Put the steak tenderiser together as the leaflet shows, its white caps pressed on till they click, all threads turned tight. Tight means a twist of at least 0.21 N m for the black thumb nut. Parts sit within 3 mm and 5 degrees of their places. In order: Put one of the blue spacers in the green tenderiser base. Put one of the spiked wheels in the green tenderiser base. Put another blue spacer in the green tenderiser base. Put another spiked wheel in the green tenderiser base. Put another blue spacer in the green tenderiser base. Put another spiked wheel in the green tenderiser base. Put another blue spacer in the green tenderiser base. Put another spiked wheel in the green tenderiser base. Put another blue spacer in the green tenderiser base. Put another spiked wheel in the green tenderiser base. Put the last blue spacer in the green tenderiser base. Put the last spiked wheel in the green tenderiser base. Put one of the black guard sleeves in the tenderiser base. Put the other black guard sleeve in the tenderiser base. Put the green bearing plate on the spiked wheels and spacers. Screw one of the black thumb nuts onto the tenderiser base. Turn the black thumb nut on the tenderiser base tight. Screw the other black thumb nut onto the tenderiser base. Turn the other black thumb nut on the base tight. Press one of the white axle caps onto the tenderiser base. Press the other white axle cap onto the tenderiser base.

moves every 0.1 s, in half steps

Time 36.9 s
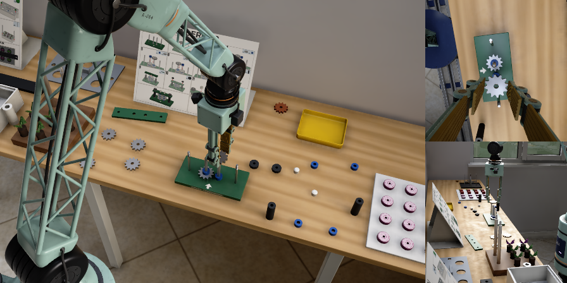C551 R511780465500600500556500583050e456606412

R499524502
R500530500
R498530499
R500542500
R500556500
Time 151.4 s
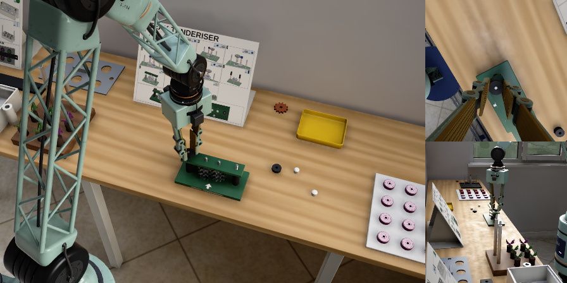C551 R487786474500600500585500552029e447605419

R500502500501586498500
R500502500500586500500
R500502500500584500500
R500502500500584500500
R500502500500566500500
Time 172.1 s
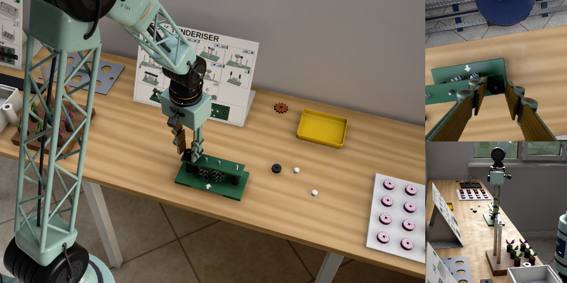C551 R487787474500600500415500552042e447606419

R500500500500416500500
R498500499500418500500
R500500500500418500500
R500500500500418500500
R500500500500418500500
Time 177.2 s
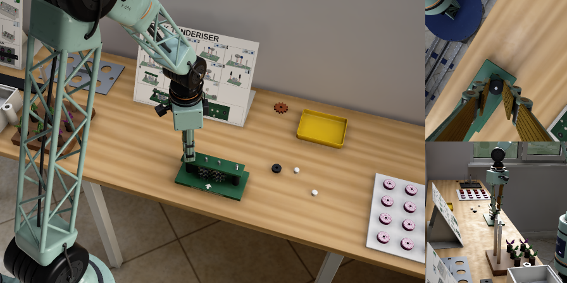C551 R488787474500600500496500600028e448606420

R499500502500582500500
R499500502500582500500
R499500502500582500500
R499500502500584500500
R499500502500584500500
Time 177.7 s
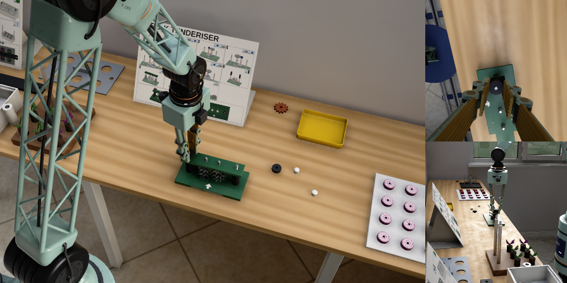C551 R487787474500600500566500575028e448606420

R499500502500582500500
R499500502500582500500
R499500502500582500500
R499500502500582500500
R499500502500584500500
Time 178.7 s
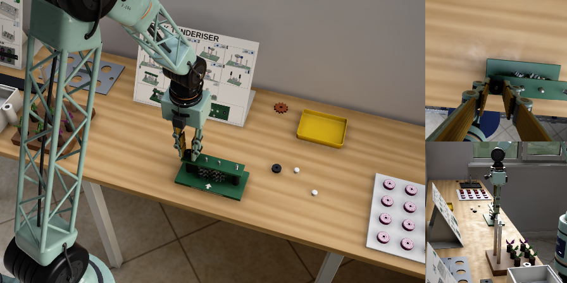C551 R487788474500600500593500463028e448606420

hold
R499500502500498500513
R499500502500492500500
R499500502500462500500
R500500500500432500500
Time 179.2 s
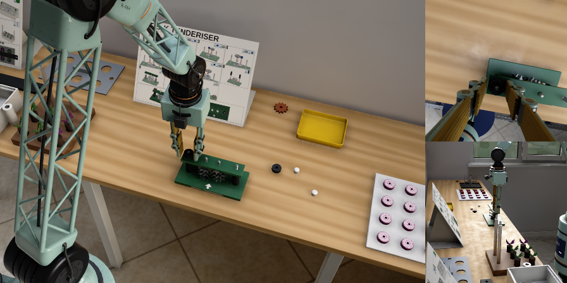C551 R487788474500600500598500480042e447606420

R500500500500418500500
R500500500500416500500
R500500500500416500500
R501500498500418500500
R500500500500418500500
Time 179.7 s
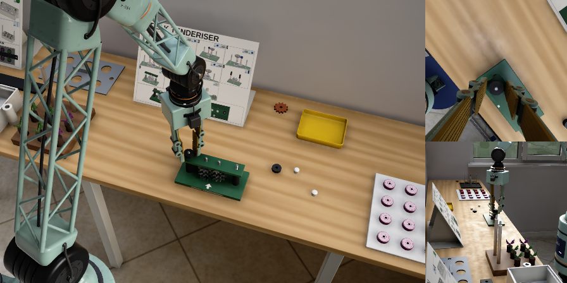C551 R487788474500600500585500552042e447606420

R500500500500416500500
R500500500500416500500
R500500500500418500500
R500500500500418500500
R500500500500418500500
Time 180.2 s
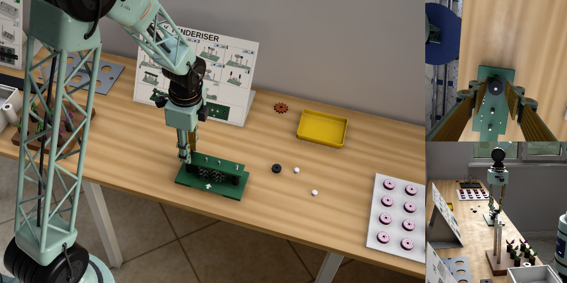C551 R487788474500600500526500597042e447606420

R500500500500418500500
R500500500500418500500
R500500500500416500500
R500500500500416500500
R500500500498418499500
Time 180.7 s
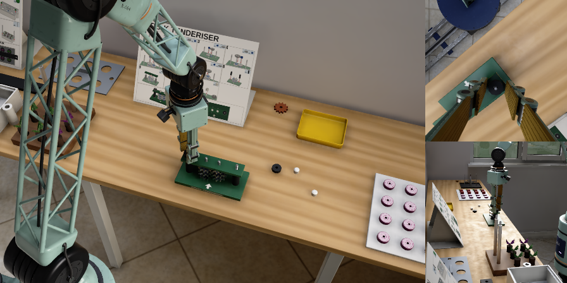C551 R487788474500600501459499591042e448606419

R500500500498418499500
R500500500500418500500
R500500500500418500500
R500500500500418500500
R500500500500418500500
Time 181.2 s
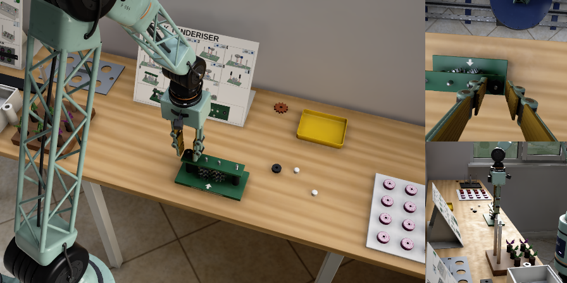C551 R487788474500600500405500532042e447606420

R501500498500418500500
R500500500500416500500
R500500500500416500500
R500500500500418500500
R500500500500418500500
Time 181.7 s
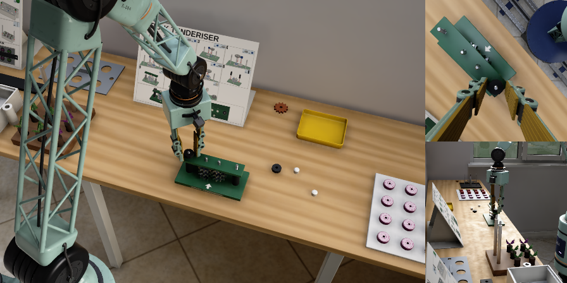C551 R487787474500600500409500458042e448606420

R500500500500418500500
R500500500500418500500
R500500500500418500500
R500500500500420500500
R500500500500446500500
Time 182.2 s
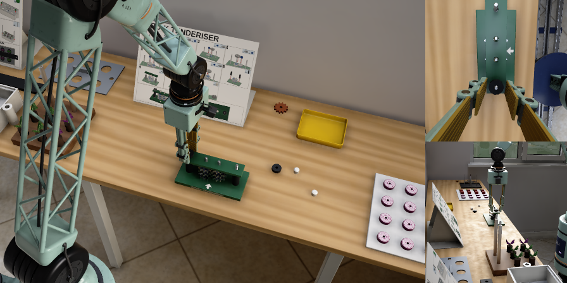C551 R487788474500600500460500408042e448606420

hold
hold
hold
R500500500500500500460
R500500500500500500460
R500500500500500500460
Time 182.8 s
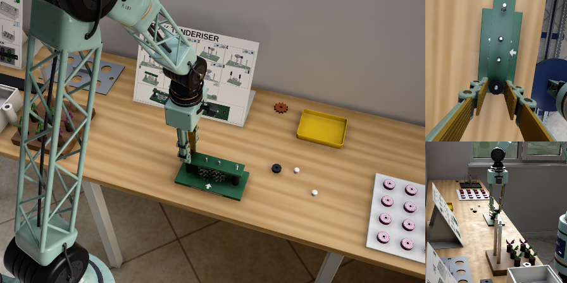C551 R487787474500600500464500407038e448606420

hold
hold
hold
R500500500500516500500
R500500500500548500500
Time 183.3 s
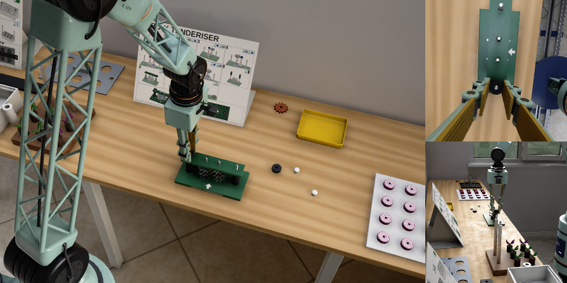C551 R487787474500600500456500410028e448606420

R500500500500572500500
R500500500500582500500
R500500500500584500500
R500500500500584500500
R500500500500582500500
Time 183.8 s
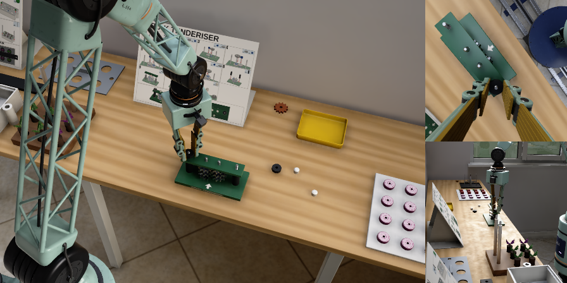C551 R487788474500600500407500464028e448606420

R500500500500582500500
R500500500500584500500
R500500500500582500500
R500500500500582500500
R500500500500584500500
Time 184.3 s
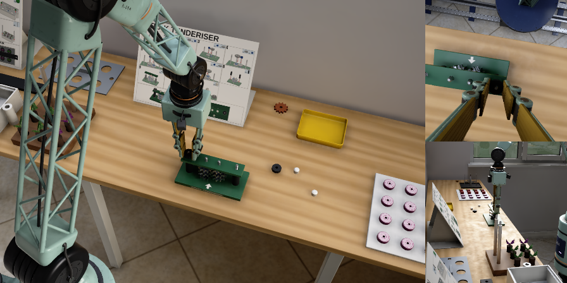C551 R488788474500600500407500538028e448606420

R498500499500584500500
R498500499500582500500
R497500500500582500500
R497500500500584500500
R497500500500584500500
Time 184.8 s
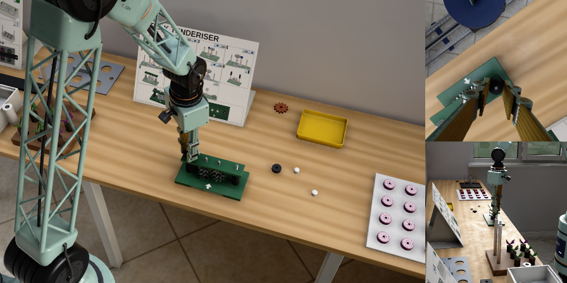C551 R488788474500600500459500591028e448606420

R497500500500582500500
R499500502500582500500
R499500502500584500500
R499500502500584500500
R499500502500576500500
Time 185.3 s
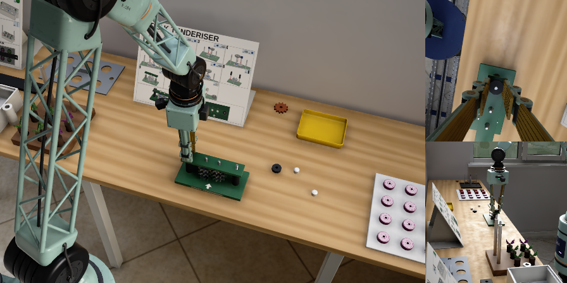C551 R488788474500600500525500597028e448606420

R499500502500564500500
R499500502500550500500
R499500502500538500500
R499500502502524501500
hold
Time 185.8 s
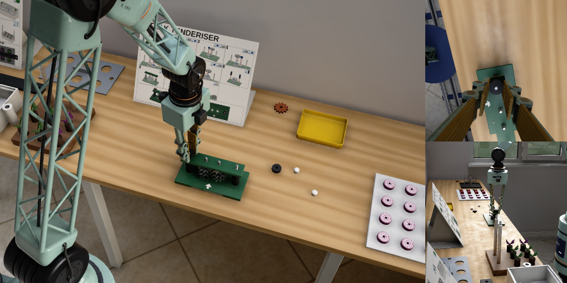C551 R488788474501600500561500579029e447606420

hold
R499500502500510500500
R499500502500518500500
R499500502500522500500
R499500502500522500500
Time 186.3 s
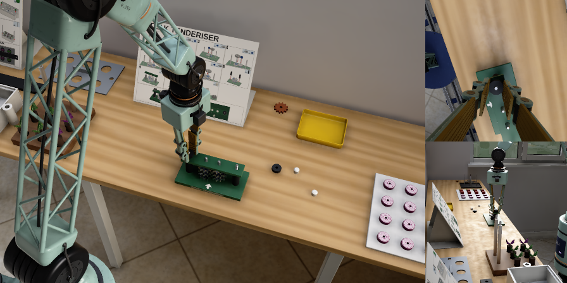C551 R487788474501600500569500573029e447606420

hold
R499500502500508503500
hold
hold
R499500502500504500515
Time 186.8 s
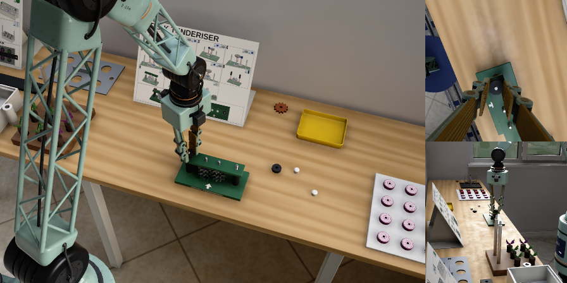C551 R487788474500600500571500570029e448606420

hold
hold
hold
hold
hold
R502468501500498500507
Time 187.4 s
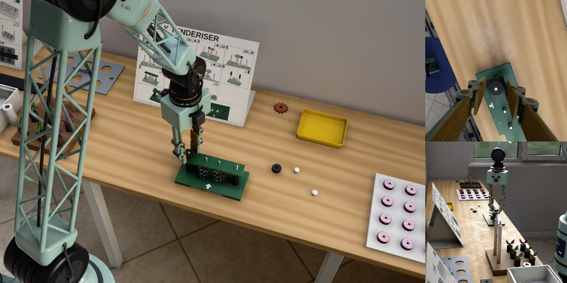C551 R487788474500600500572500569044e447606420

R506436502500492500500
R528426508500474500500
R555446518499452502500
R573478525499438502500
R576504525500432500500
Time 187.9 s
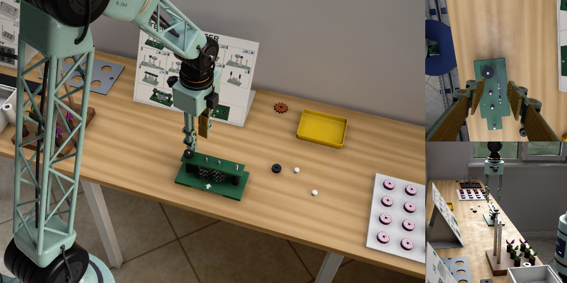C551 R497774477500600501549500587051e446603414

R579522527498430499500
R579526525500430497500
R578526522500430497500
R581528516501432496500
R583528513501432496500
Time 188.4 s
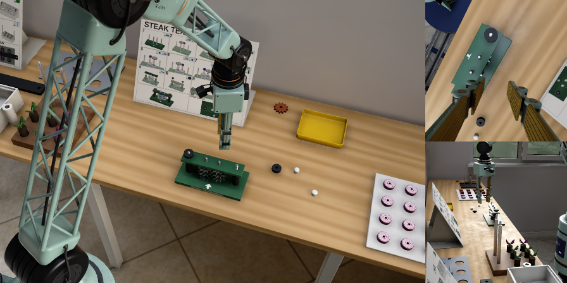C551 R517780482499600500489500599051e461611423

R583526504503430497500
R584526497503430497500
R582526490501432496500
R581526488501432496500
R580528483501432496500
